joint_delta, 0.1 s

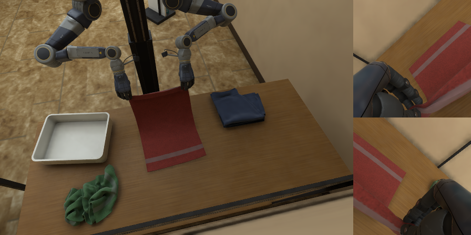R joints 48 66 -113 124 18 -78 82, 403 -105 252, 4 0 -100, 100 9 4, 0, tips 16 36 125, 19 51 126, 4 51 125, -13 47 121, -28 49 109. L joints 74 69 -116 126 21 -63 65, 404 195 252, 5 0 -100, -99 9 -5, 2, tips 11 -35 125, 22 -51 125, 4 -53 126, -13 -47 122, -28 -49 109. Torso joints 759. Base. Camera 1066 32 1079, -50 9 -86, 20 98 -1

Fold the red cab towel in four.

R503497491503499500504499t501526489i501485494m501494497l500500500 L507497488502499503500498t507474490i498511495m501509495r500500500l500499500 B500500500
